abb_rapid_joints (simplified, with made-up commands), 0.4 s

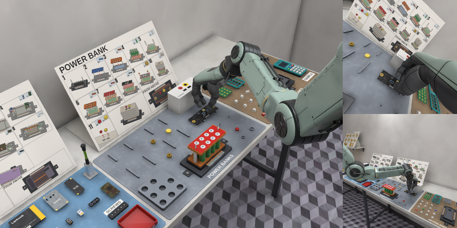R joints 27 23 69 24 -63 -42, 679 -200 881, 0 1 -100, 99 17 0, 16, tips 20 39 149, 30 74 150, 8 74 150, -13 48 80. Torso joints 780. Base. Camera -53 497 1665, 62 -46 -64, -62 -79 -3
MoveAbsJ [26.7,23.5,68.5,24.1,-63.3,-41.8], v10, fine, tool0;
g_MoveTo 15.8;
Set_thumb [19.7,39.0,148.9];
Set_index [30.4,73.8,150.3];
Set_middle [8.1,73.8,149.9];
Set_ring [-13.3,47.9,80.2];
Set_torso [779.8];
Set_base [0.0,0.0,0.0];

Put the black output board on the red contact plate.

MoveAbsJ [26.6,23.5,67.8,24.2,-62.4,-42.1], v10, fine, tool0;
Set_thumb [19.9,38.7,148.9];
Set_index [30.4,74.0,150.4];
Set_middle [8.0,73.7,150.3];
Set_ring [-13.3,47.9,80.3];
